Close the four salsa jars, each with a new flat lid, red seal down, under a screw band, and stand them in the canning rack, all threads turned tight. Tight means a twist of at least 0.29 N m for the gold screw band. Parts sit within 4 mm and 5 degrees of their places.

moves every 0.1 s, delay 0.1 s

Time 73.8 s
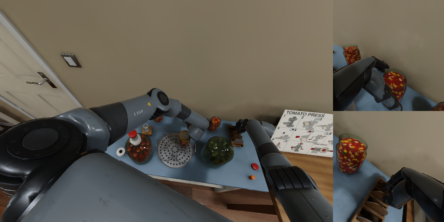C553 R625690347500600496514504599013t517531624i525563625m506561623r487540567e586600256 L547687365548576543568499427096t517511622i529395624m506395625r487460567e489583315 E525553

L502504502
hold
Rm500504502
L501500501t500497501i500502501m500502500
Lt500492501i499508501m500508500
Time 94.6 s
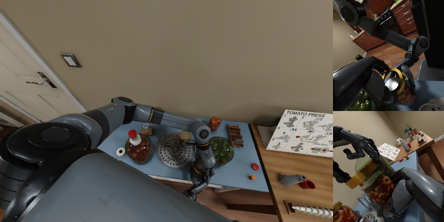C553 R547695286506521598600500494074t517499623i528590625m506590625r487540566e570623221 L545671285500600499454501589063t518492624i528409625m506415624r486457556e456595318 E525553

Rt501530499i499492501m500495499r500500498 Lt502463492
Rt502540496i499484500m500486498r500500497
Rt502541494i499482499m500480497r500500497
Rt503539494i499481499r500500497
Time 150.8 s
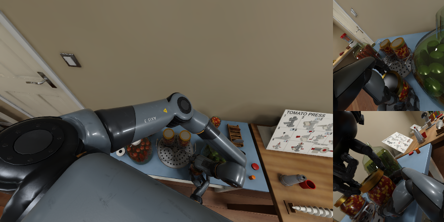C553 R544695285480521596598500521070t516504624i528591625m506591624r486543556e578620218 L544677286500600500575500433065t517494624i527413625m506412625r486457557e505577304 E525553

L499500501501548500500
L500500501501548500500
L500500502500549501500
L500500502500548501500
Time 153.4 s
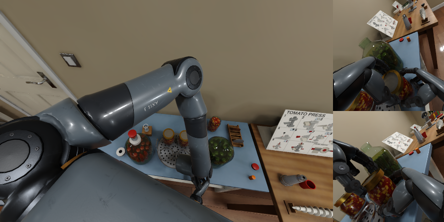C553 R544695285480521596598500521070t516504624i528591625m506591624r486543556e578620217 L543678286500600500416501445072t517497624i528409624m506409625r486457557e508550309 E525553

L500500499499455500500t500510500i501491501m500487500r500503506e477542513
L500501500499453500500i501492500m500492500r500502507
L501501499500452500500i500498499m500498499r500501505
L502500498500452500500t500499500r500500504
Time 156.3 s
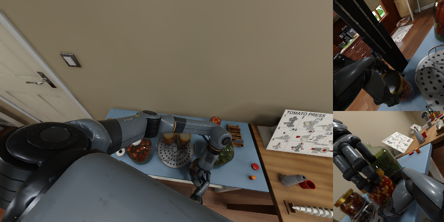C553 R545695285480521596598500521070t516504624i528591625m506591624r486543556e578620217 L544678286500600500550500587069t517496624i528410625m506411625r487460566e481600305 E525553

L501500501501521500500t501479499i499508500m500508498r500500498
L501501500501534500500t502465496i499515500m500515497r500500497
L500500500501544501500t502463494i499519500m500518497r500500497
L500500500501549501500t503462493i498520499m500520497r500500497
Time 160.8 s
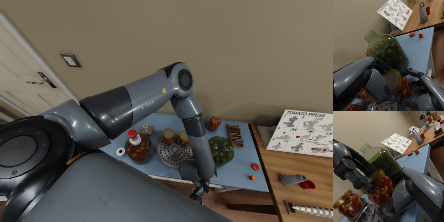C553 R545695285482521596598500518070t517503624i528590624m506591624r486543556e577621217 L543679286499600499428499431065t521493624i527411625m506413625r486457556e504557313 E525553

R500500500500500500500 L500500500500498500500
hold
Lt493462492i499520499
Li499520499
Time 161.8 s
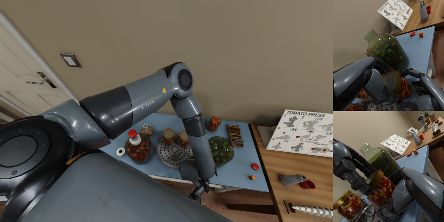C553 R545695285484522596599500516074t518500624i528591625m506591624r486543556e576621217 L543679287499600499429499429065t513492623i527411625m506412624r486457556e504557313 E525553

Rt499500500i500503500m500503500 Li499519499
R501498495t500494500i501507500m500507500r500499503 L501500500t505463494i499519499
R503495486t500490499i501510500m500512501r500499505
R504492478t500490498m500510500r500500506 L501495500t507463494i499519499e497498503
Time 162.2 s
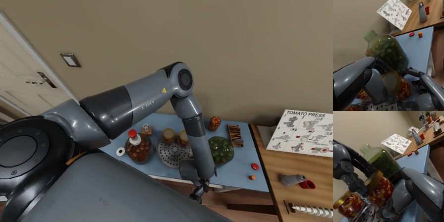C553 R545695284483522596598500518086t517494623i528598625m506598624r487542558e579620216 L543679286499600499428499430065t511493623i527411625m506412624r486457556e504556313 E525553

R505490473t500496499i500504499m500505500r500499506 L500485500e491493509
R504490474r500499505 L499476499500498499500e484491515
R503490479r500499504 L496468500500494499500e479490518
R502491487t500501500i500501500r500499502 L490469502500488500500t507462493i499519499e482489515
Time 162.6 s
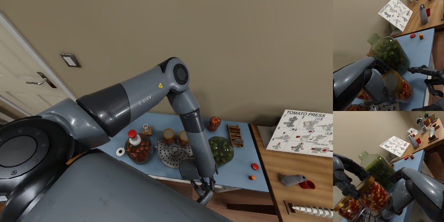C553 R547691274483522596598500518096t517488622i529604624m506605625r487541564e583618211 L542674286500600499429499429065t512493623i527411625m506412624r486457556e500555316 E525553

R500495495 L483475505500482500500e491487508
L478481507500478500500e493490506
L476486508500476500500
L475491509500475500500
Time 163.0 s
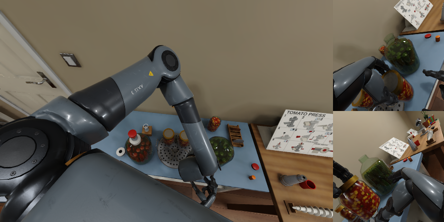C553 R548689270483522596598500518096t517489622i529605624m506605625r487540566e586617210 L536663289500600499449499414065t515493624i527411625m506413624r486457556e494550321 E525553

L475494509500475500500
L477495511500475500500
L479497511500476500500t506462493
L479497511501476500500
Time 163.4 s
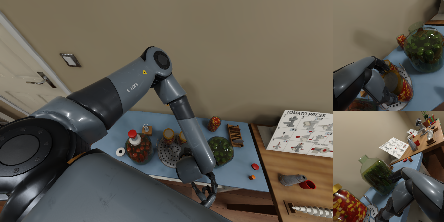C553 R548689270483522596598500518096t517489622i529605624m506605625r487540566e586617210 L525661293500600499485499401065t515493624i527411625m506413624r486457556e489553324 E525553

L479496511500475500500
L478495512500475500500
L475494513500476500500
L471492514500476500500
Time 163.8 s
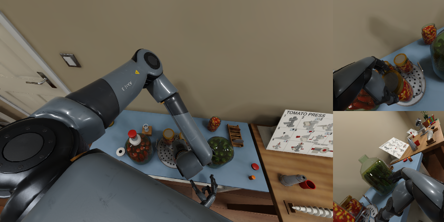C553 R547689270483522596598500518096t517489622i529605624m506605625r487540566e585617210 L516660298501600499523499403065t517493624i527411625m506413624r486457556e481556327 E525553

L468492514500476500500
L470497512501478500500
L475505508500481500500
L484510504500486500500
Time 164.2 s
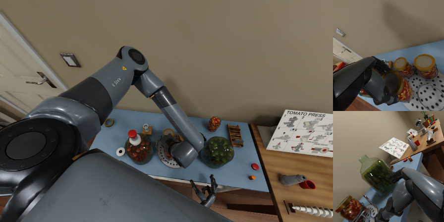C553 R548689270483522596598500518096t517489622i529605624m506605625r487540566e586617210 L503658304501600500556499417065t517493624i527411625m506413624r486457556e470556331 E525553

L492511502500492501500
L498509501500497501500
hold
R500500499 L500499499
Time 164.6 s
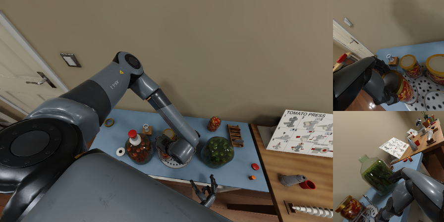C553 R548689270483522596598500518096t517489622i529605624m506605625r487540566e586617210 L498663306500600500568500426065t517493624i527411625m506413624r486457556e466560331 E525553

hold
hold
hold
hold
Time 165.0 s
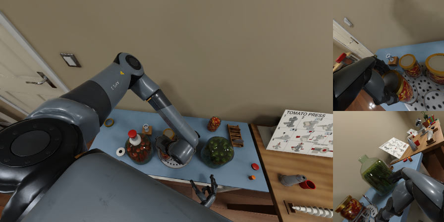C553 R548689270483522596598500518096t517489622i529605624m506605625r487540566e586617210 L498664306500600500567500426065t517493624i527411625m506413624r486457556e467561331 E525553

R499500500
hold
hold
hold
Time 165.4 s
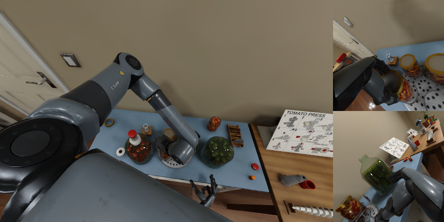C553 R547689270483522596598500518096t517489622i529605624m506605625r487540566e585617210 L498664306500600500567500426065t517493624i527411625m506413624r486457556e467561331 E525553

L499504499502500498500
L498511498504499497500
L498516498
L500517499
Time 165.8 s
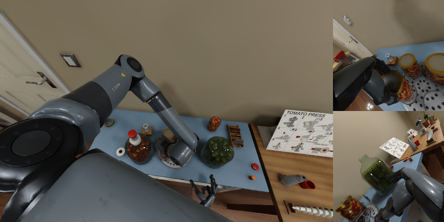C553 R547689270483522596598500518096t517489622i529605624m506605625r487540566e585617210 L498667306502600503568500427065t517493624i527411625m506413624r486457556e467563330 E525553

L500517499
L500516499
L500512500
L500508499
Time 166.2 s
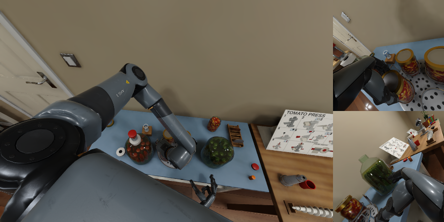C553 R547689270483522596598500518096t517489622i529605624m506605625r487540566e585617210 L498675305502600503568501427065t517493624i527411625m506413624r486457556e469569328 E525553

L500506499
L500505499
hold
L499503499
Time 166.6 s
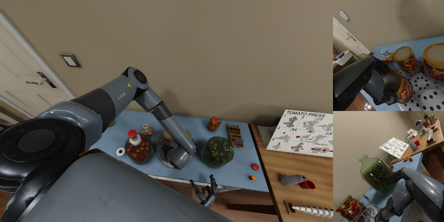C553 R547689271483521596598500518096t517489622i529605624m506605625r487540566e585617210 L498678306503600504568501427065t517493624i527411625m506413624r486457556e469571328 E525553

hold
hold
L500498500
hold
hold
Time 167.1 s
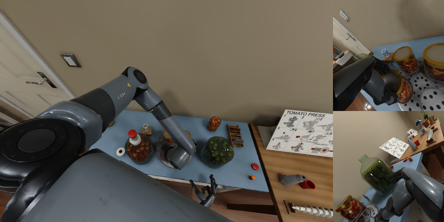C553 R547689271483522596598500518096t517489622i529605624m506605625r487540566e585617210 L498678306503600503568500427065t517493624i527411625m506413624r486457556e469571328 E525553

hold
L500498499
hold
L500498500
hold
Lt504464494m499517497
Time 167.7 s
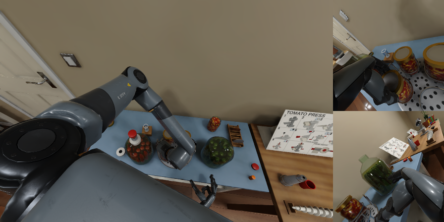C553 R547689270483522596598500518096t517489622i529605624m506605625r487540566e585617210 L498678306503600503568500427065t517493624i527411625m506413624r486457556e469571328 E525553

R500501499502501503500 L500502499t502482499i499509500m500508499
R499501498506502508500 L499505499t499500500i500499500m500500501
R498500498509503515500 L499505499t500501500m500499500
R497498500511503521500 Lt500501500i500499500m500499500
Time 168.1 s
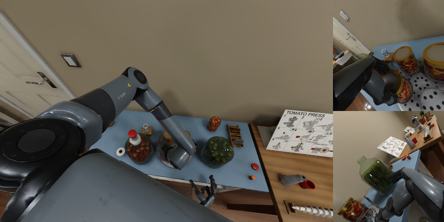C553 R547689270483514598598507516096t517489622i529605624m506605625r487540566e584618210 L498679306503600503568501427068t517495624i528409625m506412625r486457556e469571328 E525553

R495494502513503525500 Lt500501500i500499500m500498500
R495492503513503526500 L500501500500501500500t500503500i500497500m500497500
R495491505512503527500 L500493499t500510500i501494501m500492500r500502504
R494490506512502528500 L500480499500500500500t500512500i501492501m500489500r500501505
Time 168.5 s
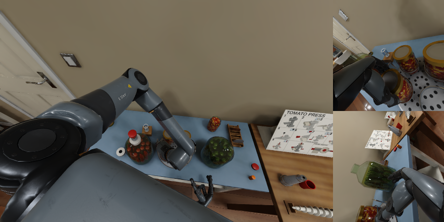C553 R545685271488486598588545517096t517489622i529605624m506605625r487540566e582619208 L498679305503600503567501426078t517500624i528405625m506407625r486457557e470571328 E525553

R494490507512502528500 L499471506500499502500t500507500m500493500r500501505
R494490509511503527500 L498469515501499505500r500501505
R494489510510503528500e502499506 L492477530502498509500t500499500i500501500r500501505
R494488511510503528500e503499506 L484491545501498512500r500501504
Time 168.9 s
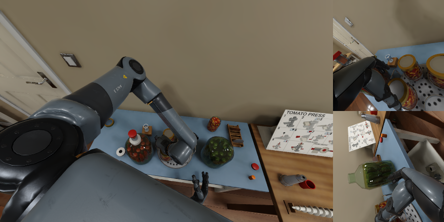C553 R543680275500469595566571524096t517489622i529605624m506605625r487540566e582619209 L497667310498600504568505427091t517507624i528399625m506400625r487459563e468564330 E525553

R494488513510503528500e503499504 L476500552499497511500
R494488514510503528500e503499504 L468504551497495508500
R494487515509504528500e503498504 L461505548495493504500
R494487515508504528500e504498504 L455506543493492501500
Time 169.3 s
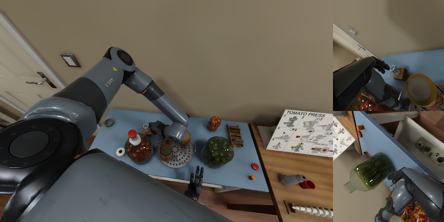C553 R541675280521459589532589534096t517489622i529605624m506605625r487540566e583618211 L484668332483599501571513431090t517507623i528401625m506400625r487460566e460557332 E525553

R495487517508504528500 L451506537492491499500
R496486518508504529500 L447506533492490497500
R497486520508504529500 L445507528492489495500
R498487521507504528500 L443507524492488494500
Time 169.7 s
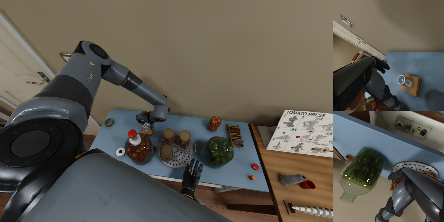C553 R540669287544463582494590544096t517489622i529605624m506605625r487540566e585617213 L462670347487598486581503441090t517507623i528400625m506400625r487460566e442553332 E525553

R499487523507505528500 L441508520493488494500
R500487525506505529500 L440509517495488494500
R501487527506505529500e508495509 L440511513497488495500
R503487528506505529500 L440513511499489496500
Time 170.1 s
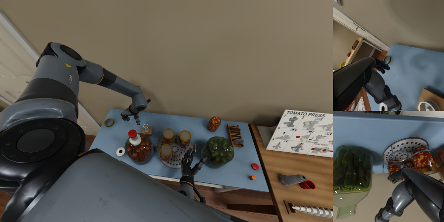C553 R541664298563479575460574554096t517489622i529605624m506605625r487540566e587616215 L437674356499597476590490458090t517507623i528400625m506400625r487460566e424551327 E525553

R505489530505506529500 L442515509501491497500
R507489533504506529500 L441517508504491498500
R509490535504507529500 L443519507508492499500
R513491536503508528500 L445521507510493502500
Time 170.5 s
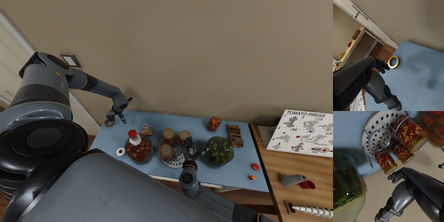C553 R543660312574505567439547564096t517489622i529605624m506605625r487540566e590614218 L411682360506598479595488471090t517507623i528400625m506400625r487460566e414555321 E525553

R515492539502510528500 L448522507512495504500
R518494541501511528500e500498513 L453521508512496504500
R522496541500513526500e498498516 L462517508510497504500
R525498540499516525500e493501517 L472511508506498503500
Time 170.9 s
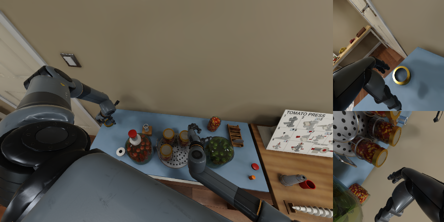C553 R551658329575536555437517576096t517489622i529605624m506605625r487540566e590614222 L388691364503600496597497477090t517507623i528400625m506400625r487460566e412564318 E525553

R527501538498518523500e488502519 L484505505503499502500
R529503536497521521500e485502522
R529504532496523519500e483501524
R530505528496524518500e482499526 L501500500
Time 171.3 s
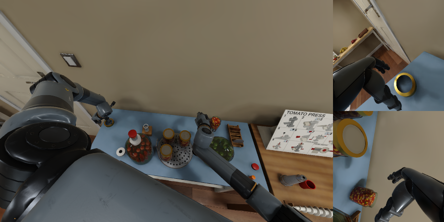C553 R563659345571563531459501591096t517489622i529605624m506605625r487540566e586614231 L382693365500600500598500478090t517507623i528400625m506400625r487460566e412568317 E525553

R528507523496524516500
R526508519495525515500
R523509515497525515500e486492527 L500500500
R518510512499523514500e494489524
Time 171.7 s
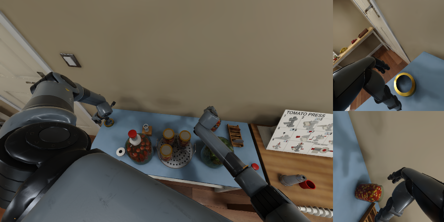C553 R574663354558581501496502600096t517489622i529605624m506605625r487540566e577613243 L382693365500600500598500478090t517507623i528400625m506400625r487460566e412568317 E525553

R513510509501518512500e495492517
R507508507503511509500
R503505504504506506500
R500502501
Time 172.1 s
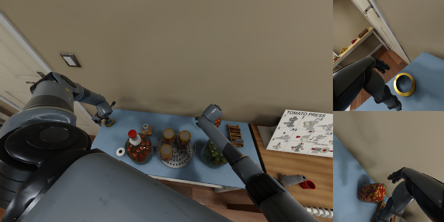C553 R578668357542590490519501598096t517489622i529605624m506605625r487540566e574610251 L382693365500600500598500478090t517507623i528400625m506400625r487460566e412568317 E525553

hold
hold
R504509506 L503508507
R508518511 L505516513
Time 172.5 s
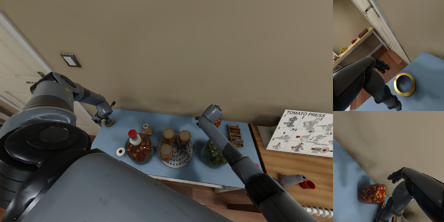C553 R578669358541591492520500598096t517489622i529605624m506605625r487540566e574610251 L382693366500600500598500478090t517507623i528400625m506400625r487460566e412568317 E525553

R510522512 L505521513
R510524510 L505522511
R509523505 L503520506
R509522501 L501516501
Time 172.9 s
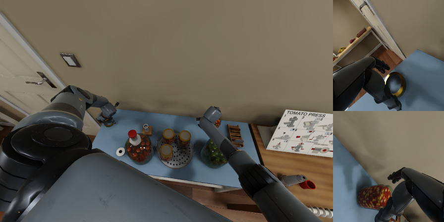C553 R583679362541591491520501598096t517489622i529605624m506605625r487540566e570606257 L384703371500600499598500478090t517507623i528400625m506400625r487460566e418581316 E525553

R508520498 L500508499
R507517498 L500502500
R504510499
R502504500
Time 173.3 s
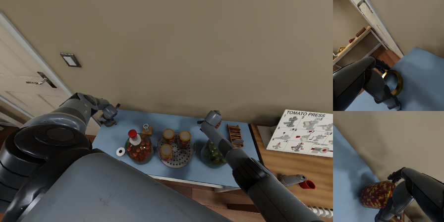C553 R586687362541591491520500598096t517489622i529605624m506605625r487540566e565604261 L384706371500600500598500478090t517507623i528400625m506400625r487460566e421587314 E525553

L500500500
hold
Rt500508502i500497501m500497500
Rt500514502i499492501m500492500
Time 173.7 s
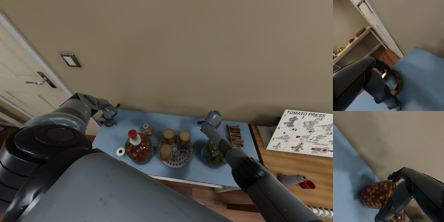C553 R586687362541591492520500598096t517489622i529604624m506605625r487540566e564604262 L384706371500600500598500478090t517507623i528400625m506400625r487460566e421587314 E525553

Rt500516501i499488501m500488500
Rt500511500i499490500m500488500
Rt500497500i499491499m500488500
Ri500503499m500488500
